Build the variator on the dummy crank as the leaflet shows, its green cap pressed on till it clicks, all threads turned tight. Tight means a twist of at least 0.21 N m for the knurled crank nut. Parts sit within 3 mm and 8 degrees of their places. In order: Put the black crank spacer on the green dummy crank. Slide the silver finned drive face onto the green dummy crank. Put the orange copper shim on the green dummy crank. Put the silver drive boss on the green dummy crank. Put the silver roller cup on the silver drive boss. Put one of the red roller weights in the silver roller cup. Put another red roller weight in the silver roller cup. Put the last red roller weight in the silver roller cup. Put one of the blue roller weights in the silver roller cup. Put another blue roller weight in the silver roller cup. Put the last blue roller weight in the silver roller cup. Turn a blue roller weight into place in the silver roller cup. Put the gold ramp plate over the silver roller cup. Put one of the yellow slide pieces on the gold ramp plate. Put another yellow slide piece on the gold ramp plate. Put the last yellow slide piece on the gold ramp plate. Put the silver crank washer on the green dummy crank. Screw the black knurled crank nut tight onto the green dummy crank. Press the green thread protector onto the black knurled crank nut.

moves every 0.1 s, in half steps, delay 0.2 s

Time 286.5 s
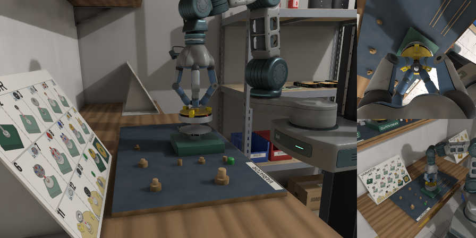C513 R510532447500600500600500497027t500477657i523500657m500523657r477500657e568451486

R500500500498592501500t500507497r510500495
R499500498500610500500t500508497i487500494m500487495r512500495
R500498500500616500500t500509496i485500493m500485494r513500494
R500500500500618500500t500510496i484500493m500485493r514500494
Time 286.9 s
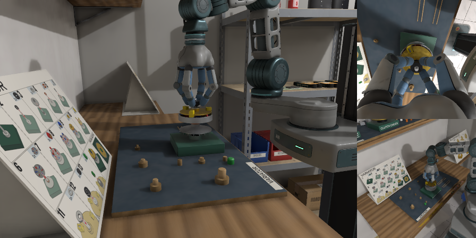C513 R510532447500600500585500447027t500477657i523500657m500523657r477500657e568451487

R500500500500618500500
R500500500500618500500
R499500498500618500500
R500500500500618500500
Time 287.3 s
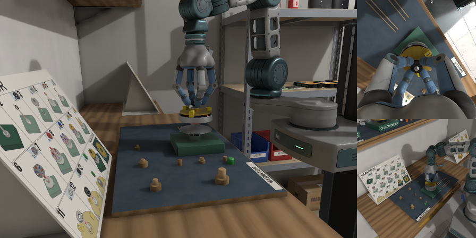C513 R510532447500600500514500401026t500478657i522500657m500523657r477500657e568451487

R500500500500618500500
R500500500500618500500e498502504
R498500501500618500500
R498500501498618501500
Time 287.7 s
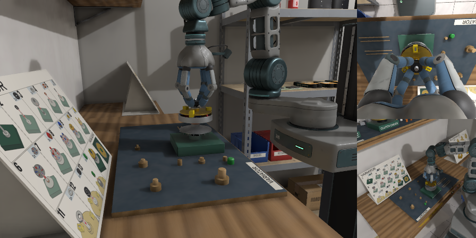C513 R510532447500600500442500419026t500478657i522500657m500523657r477500657e568450486

R499500498500618500500
R500500500500618500500
R498500501500618500500
R498500501498618501500
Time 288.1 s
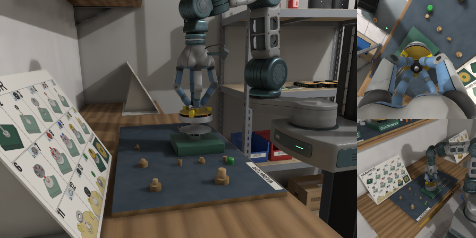C513 R510532447500600500400500503026t500478657i522500658m500523657r477500657e568451486

R500500500498618501500
R500500500500618500500
R500500500500618500500i484499492r514499493
R500500500500618500500t500509496i484499492r514499493
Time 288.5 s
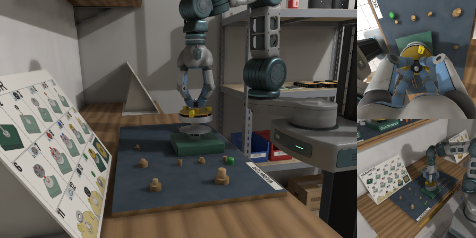C513 R510532447500600500438500578026t500478657i522500658m500523657r477500657e569450485

R500500500500618500500i484499492r514499493e498500501
R500500500500616500500i484499492r514499493
R500500500500604500500i484499492r514499493
R500502500500586500500i484499492r514499493
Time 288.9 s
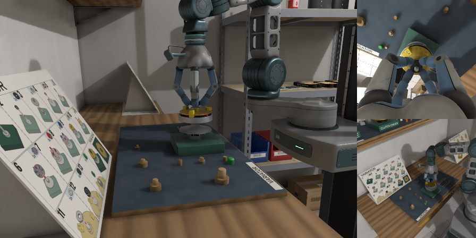C513 R510532447500600500520500598026t500478657i522500657m500523657r477500657e569450484

R500500500500550500500i484498492r514498493
R500500500500518500500i484498492r514498493
Rt500508497i487498494m501487495r511498495
Rt500506498i489498495m501490496r509498496
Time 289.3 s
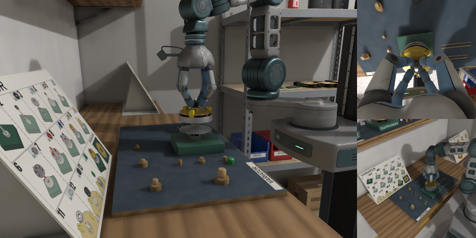C513 R510532447500600500565500576026t500478657i522500657m500523657r477500657e569450484

Rt500505498i492499496m500492497r507499497
Rt500502499i497500499m500497499r502500499
Rt500499500i501500500m500501500r499500500
Rt500497500i503500500m500503500r497500500
Rt500496500i504500500m500504500r496500500
hold
Ri503500500r499500500
Rt500499500r499500500
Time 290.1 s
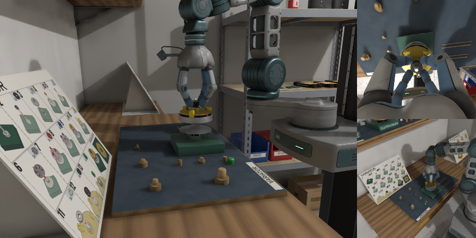C513 R510532447500600500565500576034t500474657i526500658m500526658r474500657e569450484

R500500500500494500500t500499500m500501500
R500498500500466500500
R500498500500434500500
R500498500500406500500
R500498500500390500500
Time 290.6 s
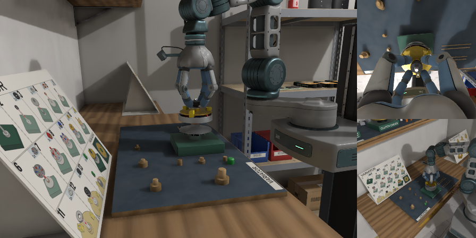C513 R510532447500600500562500579037t500472657i528500658m500528658r472500657e569450484

R500500500500384500500
R500500500500384500500
R500500500500384500500
R500500500500382500500
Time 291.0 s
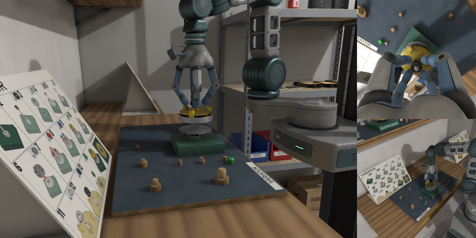C513 R510532447500600500495500600038t500472657i528500658m500528658r472500657e569450485

R500500500500382500500
R500500500500382500500
R500500500500382500500
R500500500500382500500
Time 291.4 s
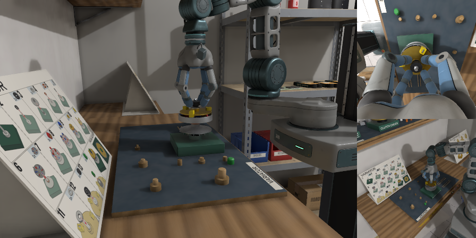C513 R510532447500600500415500552038t500472657i528500658m500528658r472500657e569450485

R500500500500384500500
R500500500500384500500
R500500500500382500500
R500500500501382502500
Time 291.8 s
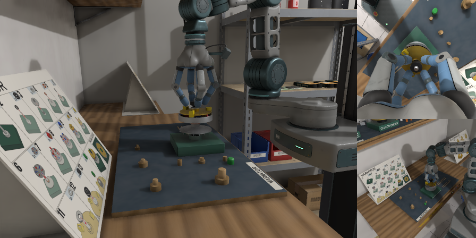C513 R510532447500600500405500469038t500472657i528500658m500528658r472500657e568450486

R500500500501382502500
R500500500502382499500
R500500500502382499500
R500500500500384500500
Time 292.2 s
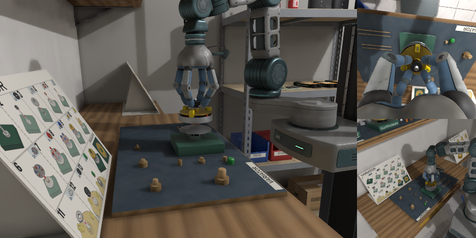C513 R510532447500600500463499407038t500472657i528500658m500528658r472500657e568450486

R500500500500384500500
R500500500500382500500
R500500500500382500500
R500500500498384501500
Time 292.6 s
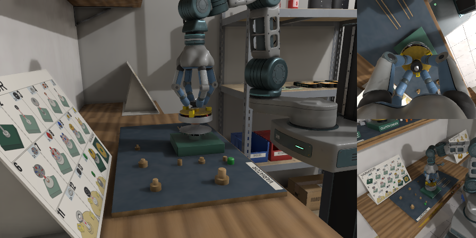C513 R510532447500600500546500411038t500472657i528500658m500528658r472500657e568451486

R500500500498398501500
R500500500501416502500
R500498500501450502500
R500498500500482500500
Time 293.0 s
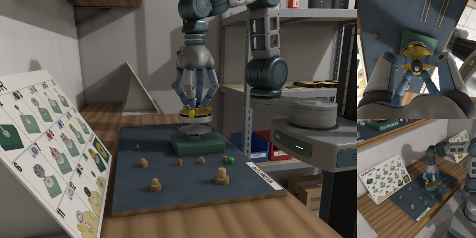C513 R510532447500600500597499474038t500472657i528500658m500528658r472500657e568451487

hold
hold
Rt500505500i495500500m500494500r504500501
hold
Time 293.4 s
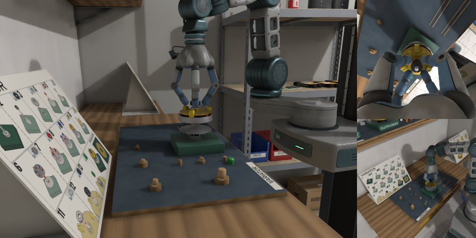C513 R509532447500600500600500497038t500472657i528500658m500528658r472500657e568451487

Ri495500500
Rt500505500i494500500m500499500r505500500
Rt500499500i499500499r506500499
Rt500502499i495500498m500494498r505500498
Rt500506497i490500495m500487495r510500495
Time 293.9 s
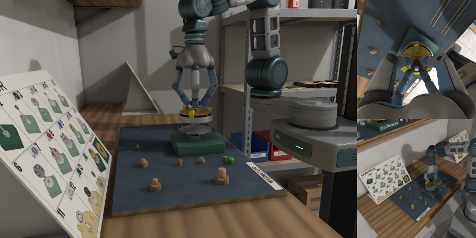C513 R510532447500600500600500496030t500477658i524500658m500525658r476500658e568451487

Rt500508496i488500494m500486494r511500494
R500500500500506500500t500507497i488500495
R500500500500534500500e498504505
R500500500500566500500
R500500500500594500500m500487494r511500495
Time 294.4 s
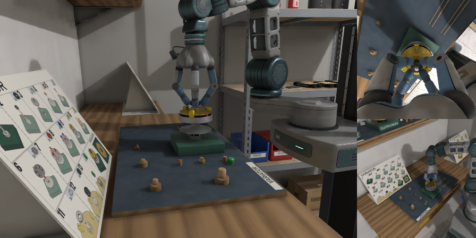C513 R510532447500600500600500492027t500477657i523500657m500523658r477500657e568451486

R500500500500610500500t500508496i487500494m500486493r513500494
R500500500500616500500t500509496i485500493m500484493r514500494
R500500500500618500500m500484492r515500493
R500500500500618500500
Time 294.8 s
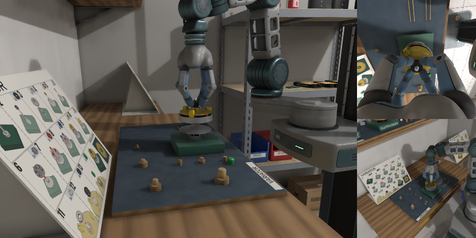C513 R510532447500600500570500429027t500477657i523500657m500523658r477500657e567451487

R500500500500618500500
R500500500500618500500i484500493
R499500498500618500500
R499500498500618500500
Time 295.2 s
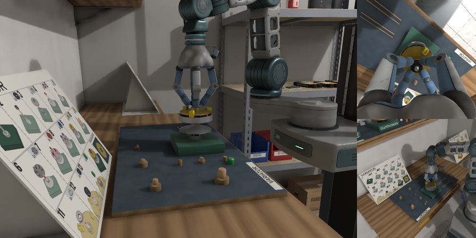C513 R510532447500600500491500400027t500478657i523500657m500523657r477500657e568451487

R500500500500618500500
R500500500500618500500e498502504
R499500498500618500500
R500500500498618501500
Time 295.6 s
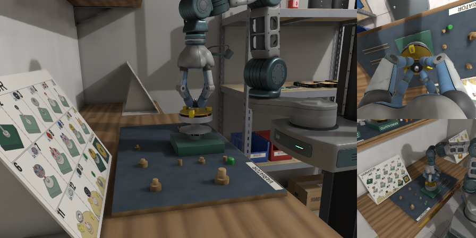C513 R510532447500600500418500443027t500477657i523500657m500523657r477500657e568450486

R499502498500618500500
R498500501500618500500
R498502501500618500500
R498502501498618501500
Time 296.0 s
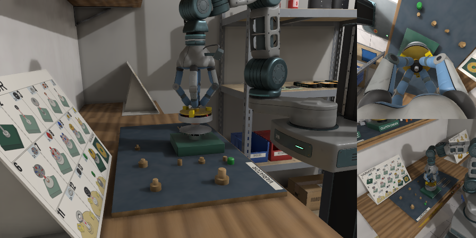C513 R510532447500600500403500526027t500477657i523500657m500523657r477500657e568450486

R498500501500618500500
R500502500500618500500
R500502500500618500500
R500502500500618500500e500500500
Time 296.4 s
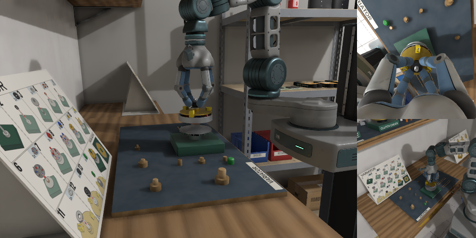C513 R510532447500600500457500590027t500477657i523500657m500523657r477500657e569450485

R500502500500616500500
R500502500500604500500
R500502500500586500500
R500502500500550500500
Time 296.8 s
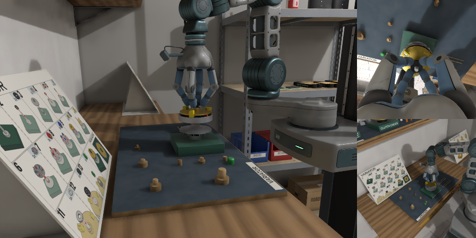C513 R510532447500600500540500592027t500477657i523500657m500523657r477500657e569450484

R500502500500518500500
hold
hold
Rt500507497i488500494m500488495r511500495
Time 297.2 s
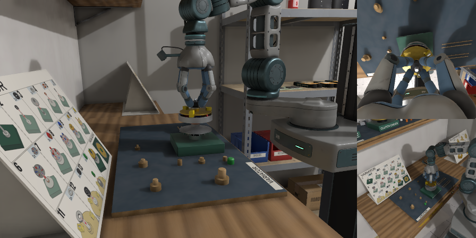C513 R510532447500600500567500574027t500478657i523500657m500523657r477500657e569450484

Rt500502499i496500498m500496498r504500498
Rt500499500i501500500m500501500r499500500
Rt500497500i503500500m500503500r497500500
Rt500496500i503500500m500503500r496500500
hold
Ri503500500m500502500
hold
R500498500500494500500r499500500
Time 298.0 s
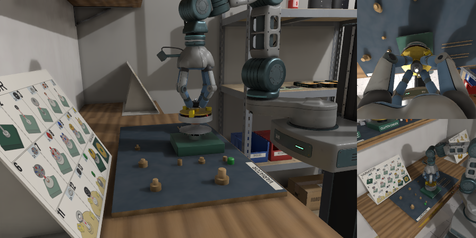C513 R510533447500600500566500575035t500473657i526500657m500527657r473500657e569450484

R500498500500466500500t500499501m500501500
R500498500500432500500
R500498500500406500500
R500498500500390500500
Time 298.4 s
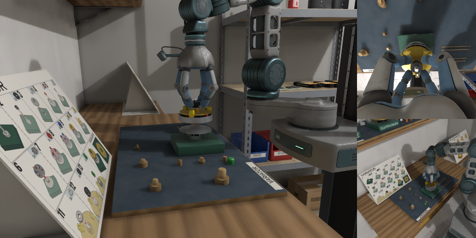C513 R510532447500600500553500585037t500472657i528500657m500528658r472500657e569450484

R500500500500384500500
R500500500500382500500
R498500501500382500500
R500500500500382500500
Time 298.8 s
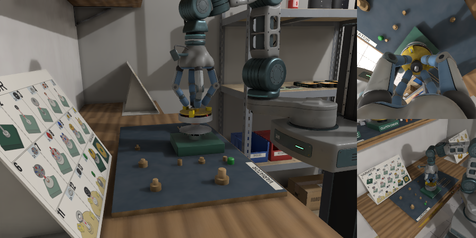C513 R510532447500600500475500597038t500472658i528500657m500528658r472500657e569450484

R500500500500382500500
R500500500500382500500
R500500500500382500500
R500500500500382500500
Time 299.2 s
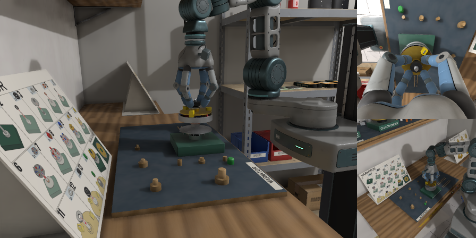C513 R510532447500600500410500543038t500472658i528500657m500528658r472500657e569450485

R500500500500382500500
R500500500500382500500
R500500500500382500500
R500500500500382500500
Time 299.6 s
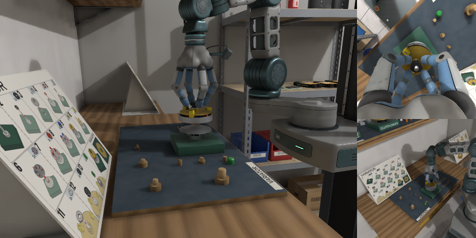C513 R510532447500600500405500469038t500472658i528500657m500528658r472500657e568450486

R500500500501384502500
R500500500501384502500
R500500500500382500500
R500500500502382499500
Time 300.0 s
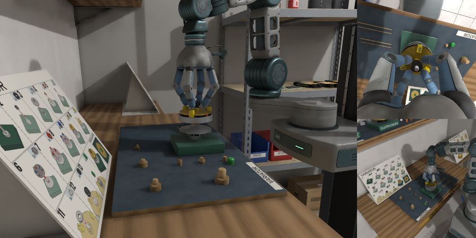C513 R510532447500600500472500404038t500472658i528500657m500528658r472500657e568451486

R500500500501382502500
R502500499500382500500
R500500500500382500500
R500500500500384500500
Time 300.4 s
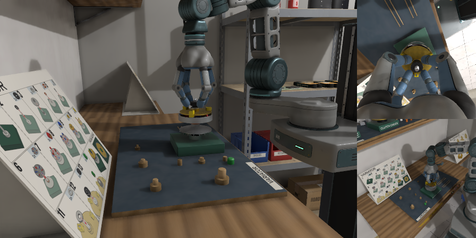C513 R510532447500600500556500417038t500472658i528500657m500528658r472500657e568451486

R500500500501396502500
R500498500501416502500
R500500500500450500500
R500500500
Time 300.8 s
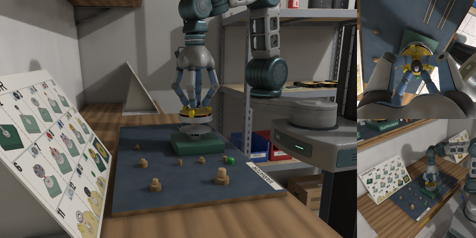C513 R510532447500600500598500482038t500472658i528500657m500528658r472500657e568451486

hold
hold
Rt500506500i495500500m500495500r504500500
hold
Rt500506500i495500500m500495500r504500500
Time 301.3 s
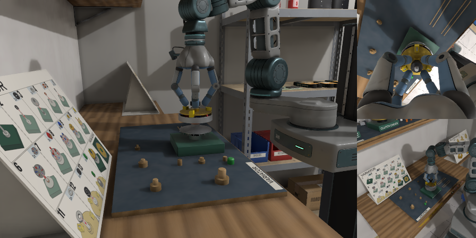C513 R510532447500600500600500497038t500472658i528500657m500528658r472500657e568451486

Rt500506500i495500500m500495500r504500500
Rt500501499i498500500m500499500r504500500
Rt500500499i500500499r502500500
Rt500506497i493500497m500492497r505500498
Rt500510496i487500494m500486494r510500495
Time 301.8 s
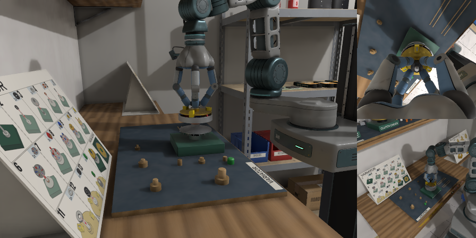C513 R509532447500600500600500497029t500477658i524500658m500525658r476500658e568451486

R500500500500506500500i488500495m500487494
R500500500500534500500e498504505
R500500500500566500500
R500500500500594500500i488500495m500487494r510500495
R500500500500610500500t500510496i487500495m500486494r512500495
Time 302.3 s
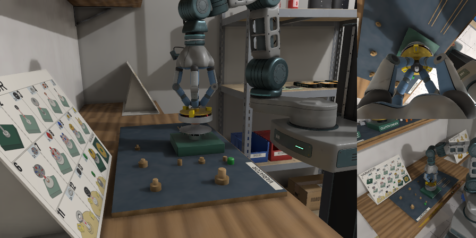C513 R509532447500600500599500486026t500478657i523500657m500523658r478500657e567451487

R500500500500616500500t500511496i485500494m500484493r513500494
R500500500500618500500t500511495i485500493m500484492r514500494
R500500500500618500500
R499500498500618500500
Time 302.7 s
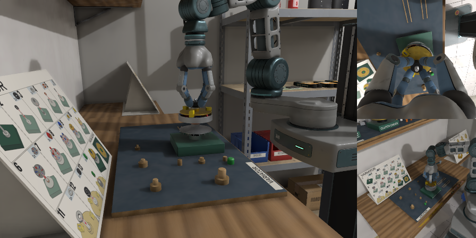C513 R510532447500600500563500422026t500479658i522500657m500523658r477500657e567451487

R499500498500618500500
R499500498500618500500
R499500498500618500500
R499500498498618501500e500502504
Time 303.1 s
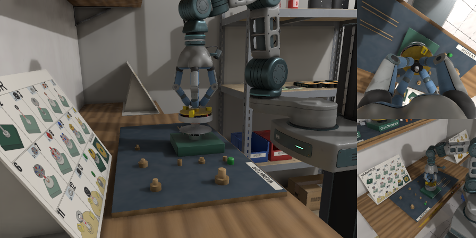C513 R510532447500600500481500402026t500479657i522500657m500523657r478500657e568451486

R499500498498618501500
R499500498500618500500
R497502499500618500500
R497500499500618500500
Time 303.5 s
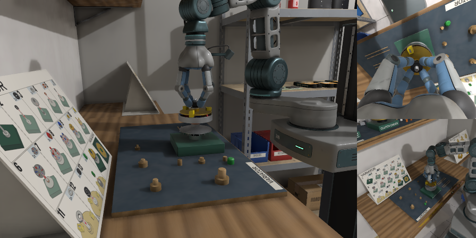C513 R510532447500600500412500452026t500478657i522500657m500523657r478500657e568451486

R498500501498618501500
R498502501500618500500
R498500501500618500500
R498500501500618500500
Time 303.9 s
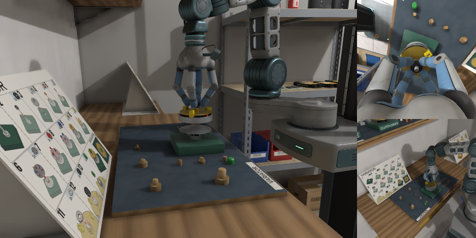C513 R510532447500600500407500536026t500478657i522500657m500523657r478500657e568450485

R498502501500618500500e499500503
R498502501500618500500
R498500501500618500500
R500502500500616500500
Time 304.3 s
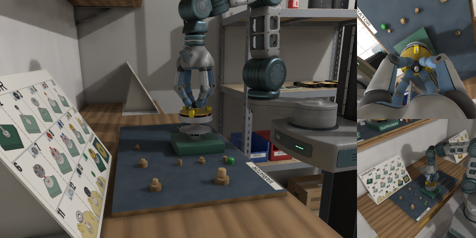C513 R510532447500600500457500590026t500478657i522500657m500523657r478500657e568450485

R500502500501604502500
R500502500501586502500
R500502500500550500500
R500502500500518500500
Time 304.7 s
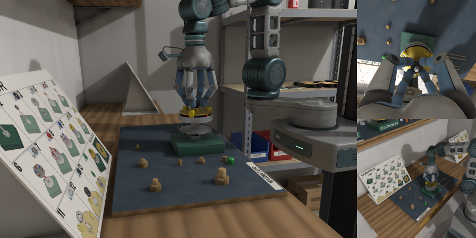C513 R510533447500600500540500592026t500479657i522500657m500523657r478500657e569450484

hold
hold
Rt500508497i489500495m500488495r511500495
Rt500503499i496500498m500496498r504500498
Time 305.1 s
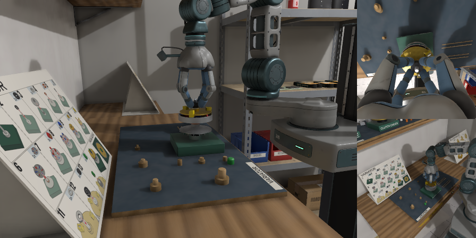C513 R510533447500600500566500575026t500479657i522500657m500523657r478500657e569450484

Rt500499500i501500500m500501500r499500500
Rt500497500i503500500m500503500r497500500
Rt500495500i505500500m500505500r495500500
hold
Rt500496500m500502500r498500500
R501498502r499500500
R501498502500494500500
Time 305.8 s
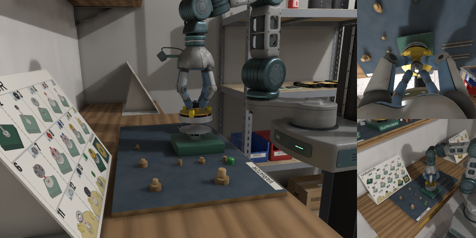C513 R510533447500600500566500575036t500473658i527500657m500528658r473500657e569450483

R500498500500466500500
R499498498500434500500r499500500
R500498500500408500500
R500498500500394500500
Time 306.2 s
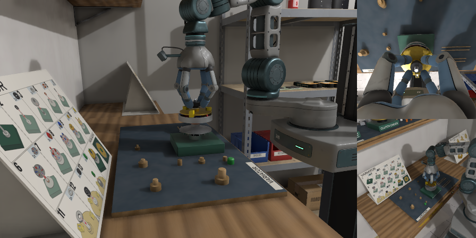C513 R510533447500600500553500585038t500472658i528500657m500528658r472500657e569450484

R500500500500388500500
R500500500500384500500
R500500500500384500500
R500500500500386500500
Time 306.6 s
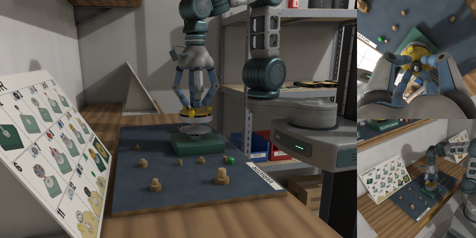C513 R510532447500600500477500597038t500471658i528500657m500528658r471500657e569450484

R500500500500386500500
R500500500500384500500
R500500500500384500500
R500500500500386500500
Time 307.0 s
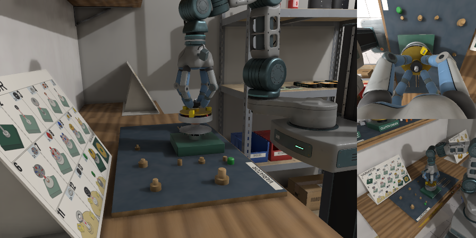C513 R510532447500600500412500547038t500471658i528500657m500528658r471500657e569450485

R500500500500386500500
R500500500500384500500
R500500500501384502500
R500500500501386502500
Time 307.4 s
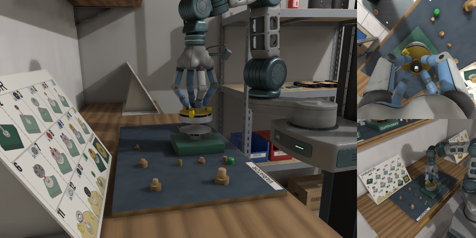C513 R510532447500600500403500475038t500471658i528500657m500528658r471500657e568450486

R500500500500386500500
R500500500502386499500
R500500500500384500500
R500500500500384500500
